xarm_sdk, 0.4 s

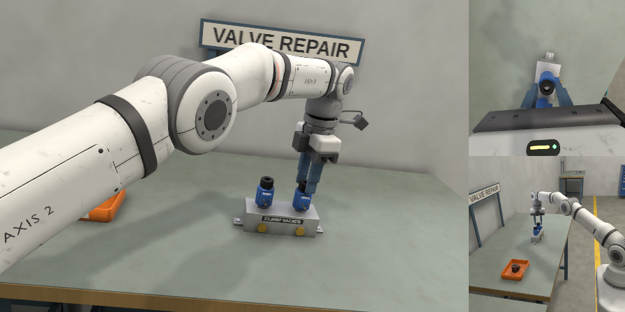R 616 -499 118, 0 1 -100, -97 -23 -1, 36. Base. Camera -51 -286 443, 92 -7 -38, -3 -99 12
arm.set_servo_cartesian([615.5, -499.4, 118.5, -179.6, 0.5, -76.8])
arm.set_gripper_position(276)
base.move(0.0, 0.0, 0.0)

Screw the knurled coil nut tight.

arm.set_servo_cartesian([615.3, -499.6, 119.0, -179.7, 0.3, -57.7])
arm.set_gripper_position(0)
base.move(0.2, 0.0, 0.0)
